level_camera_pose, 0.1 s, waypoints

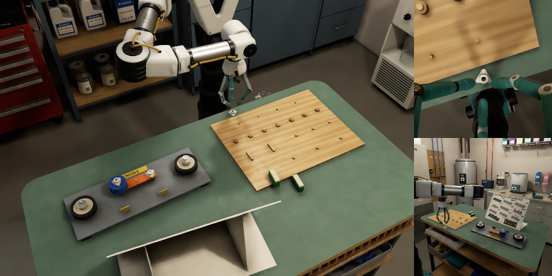R 78 1005 1130, 0 100 0, -92 0 39, 27, tips 0 -20 199, 18 10 199, -17 10 199. Base. Camera 1066, -2 73 68, 100 2 0
R519751532500600500408500539027t500500500i500500500m500500500 B500500500

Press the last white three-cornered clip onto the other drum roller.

R519752532501600500407501538027t500501500
